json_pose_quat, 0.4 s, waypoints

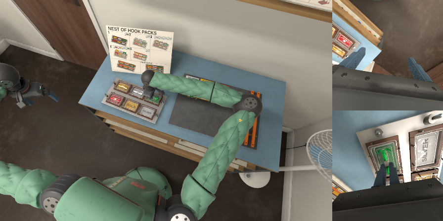R 680 10 47, 0 0 -100, -98 22 0, 10. L 445 470 291, 0 0 -100, -34 94 0, 110. Base. Camera 214 -148 1000, 37 5 -93, 17 -99 2
{"right": {"position": [0.680, 0.010, 0.047], "rotation": [0.002, 0.626, -0.780, 0.000], "gripper": 0.010}, "left": {"position": [0.445, 0.470, 0.291], "rotation": [0.001, -0.171, 0.985, -0.001], "gripper": 0.110}, "base": [0.000, 0.000, 0.000]}

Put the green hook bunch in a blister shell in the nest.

{"right": {"position": [0.681, 0.011, 0.029], "rotation": [0.001, 0.626, -0.780, 0.000], "gripper": 0.008}}
